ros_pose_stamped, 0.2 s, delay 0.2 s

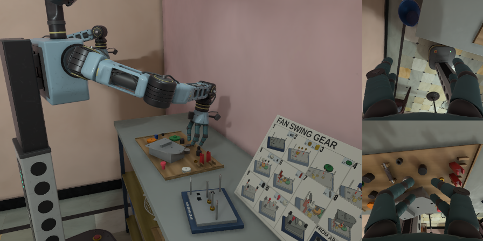R 475 -318 80, -20 6 -98, -28 -96 0, 31, tips 19 -23 131, 19 24 131, -19 23 131, -19 -23 131. L 342 335 297, 0 0 -100, 0 -100 0, 112, tips 19 66 131, 19 -66 131, -19 -66 131, -19 66 131. Base. Camera -240 -1246 555, 54 78 -31, 82 -57 -1
right_pose: {position: {x: 0.4746, y: -0.3179, z: 0.0798}, orientation: {x: -0.984, y: 0.143, z: 0.104, w: 0.015}}
right_gripper: {position: 0.0309}
right_thumb: {thumb_x: 0.0186, thumb_y: -0.0234, thumb_z: 0.1311}
right_index: {index_x: 0.0186, index_y: 0.0237, index_z: 0.1311}
right_middle: {middle_x: -0.0186, middle_y: 0.0234, middle_z: 0.1311}
right_ring: {ring_x: -0.0186, ring_y: -0.0234, ring_z: 0.1309}
left_pose: {position: {x: 0.3420, y: 0.3345, z: 0.2973}, orientation: {x: 1.000, y: 0.000, z: -0.001, w: 0.001}}
left_gripper: {position: 0.1117}
left_thumb: {thumb_x: 0.0186, thumb_y: 0.0661, thumb_z: 0.1311}
left_index: {index_x: 0.0186, index_y: -0.0660, index_z: 0.1311}
left_middle: {middle_x: -0.0186, middle_y: -0.0660, middle_z: 0.1311}
left_ring: {ring_x: -0.0186, ring_y: 0.0661, ring_z: 0.1310}
base: {forward: 0.0000, left: 0.0000, turn_left: 0.000}

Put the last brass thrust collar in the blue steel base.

right_pose: {position: {x: 0.4742, y: -0.3178, z: 0.0793}, orientation: {x: -0.984, y: 0.143, z: 0.104, w: 0.015}}
right_gripper: {position: 0.1006}
right_thumb: {thumb_x: 0.0186, thumb_y: -0.0617, thumb_z: 0.1326}
right_index: {index_x: 0.0186, index_y: 0.0617, index_z: 0.1323}
right_middle: {middle_x: -0.0186, middle_y: 0.0619, middle_z: 0.1323}
right_ring: {ring_x: -0.0186, ring_y: -0.0619, ring_z: 0.1322}
left_pose: {position: {x: 0.3418, y: 0.3346, z: 0.2973}, orientation: {x: 1.000, y: 0.000, z: -0.001, w: 0.000}}
base: {forward: 0.0000, left: -0.0002, turn_left: 0.000}
